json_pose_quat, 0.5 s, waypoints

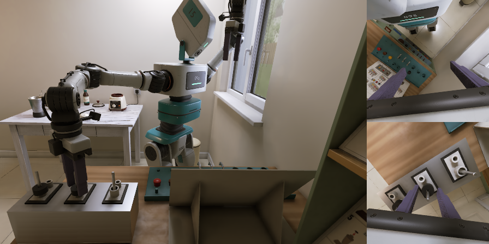R 215 -734 166, 0 0 -100, 100 0 0, 53. L 320 40 546, 0 0 -100, 0 100 0, 128. Base. Camera 720 -933 539, -54 78 -33, 81 59 5
{"right": {"position": [0.215, -0.734, 0.166], "rotation": [0.002, -0.709, -0.706, 0.001], "gripper": 0.053}, "left": {"position": [0.320, 0.040, 0.546], "rotation": [0.000, 0.000, -1.000, 0.000], "gripper": 0.128}, "base": [0.000, 0.000, 0.000]}

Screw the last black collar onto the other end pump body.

{"right": {"position": [0.215, -0.734, 0.182], "rotation": [0.001, -0.711, -0.703, 0.001], "gripper": 0.054}}
